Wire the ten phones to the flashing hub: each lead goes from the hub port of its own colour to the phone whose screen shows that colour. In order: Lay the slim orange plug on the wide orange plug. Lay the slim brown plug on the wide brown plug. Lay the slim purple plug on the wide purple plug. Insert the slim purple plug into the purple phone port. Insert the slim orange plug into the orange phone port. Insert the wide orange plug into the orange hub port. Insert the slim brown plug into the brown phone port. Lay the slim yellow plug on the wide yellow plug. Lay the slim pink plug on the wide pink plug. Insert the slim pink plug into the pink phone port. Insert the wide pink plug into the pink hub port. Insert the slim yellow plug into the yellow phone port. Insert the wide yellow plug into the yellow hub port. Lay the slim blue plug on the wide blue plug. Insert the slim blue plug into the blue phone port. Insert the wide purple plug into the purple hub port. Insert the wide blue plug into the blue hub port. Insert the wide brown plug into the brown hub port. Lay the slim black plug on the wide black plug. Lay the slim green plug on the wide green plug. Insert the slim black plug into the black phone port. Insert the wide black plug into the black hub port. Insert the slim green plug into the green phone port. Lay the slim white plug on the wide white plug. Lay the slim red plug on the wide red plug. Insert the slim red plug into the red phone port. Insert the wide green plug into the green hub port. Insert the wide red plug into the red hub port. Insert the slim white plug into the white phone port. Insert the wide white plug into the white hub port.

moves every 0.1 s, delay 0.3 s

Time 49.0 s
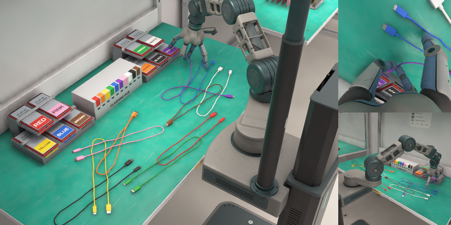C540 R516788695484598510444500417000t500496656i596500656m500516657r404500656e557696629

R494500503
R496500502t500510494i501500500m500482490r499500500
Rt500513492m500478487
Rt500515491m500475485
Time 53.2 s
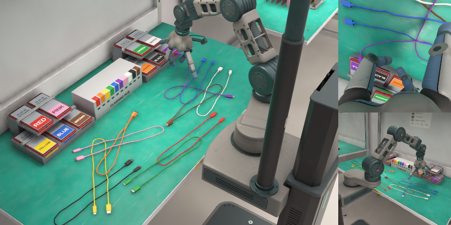C540 R502778665490598514416499445024t500478657i624500638m500521657r376500638e554682611

R464500449499521500500
R464500449499522499500
R464500449499522499500
R464500449499521500500
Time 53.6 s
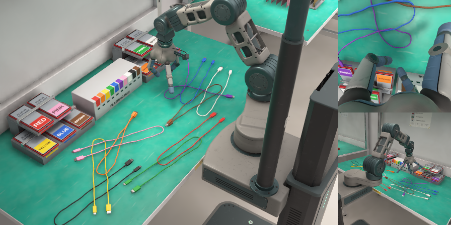C540 R488778646494599516404499471024t500478657i624500638m500522657r376500638e545679600

R464500450499521500500
R465500452499521500500
R472501461499517500500e477507486
R481500472499512500500e485507490
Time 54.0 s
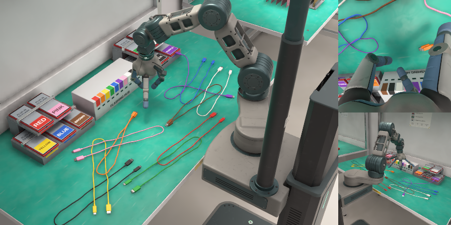C540 R472778621501599515400500506024t500478657i624500638m500522657r376500638e533679592

R489500484499507500500e490505495
R493500491499504500500
R497500496
hold
